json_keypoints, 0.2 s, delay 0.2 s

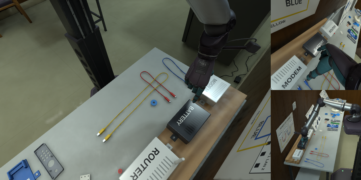R 609 28 153, 9 24 -97, 14 -96 -23, 72, tips 15 -12 123, 15 105 124, 6 44 74, -10 40 66, -21 40 60. Base. Camera 621 -338 621, -38 37 -85, 77 63 -7
{"arm": {"points": [598.5, -0.7, 268.5, 602.6, 72.5, 163.0, 615.0, -16.0, 142.0], "thumb": [15.1, -12.3, 123.0], "index": [15.0, 105.4, 123.6], "middle": [6.0, 43.6, 74.2], "ring": [-9.7, 40.4, 66.2], "little": [-21.2, 39.5, 60.0]}, "base": [0.0, 0.0, 0.000]}

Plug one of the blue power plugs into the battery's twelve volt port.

{"arm": {"points": [544.6, 115.6, 245.0, 568.0, 171.9, 131.8, 556.6, 81.3, 121.7], "thumb": [14.9, -12.0, 123.1], "index": [14.8, 105.7, 124.2], "middle": [6.0, 43.5, 74.1], "ring": [-9.8, 40.4, 66.3], "little": [-21.0, 39.6, 60.0]}}
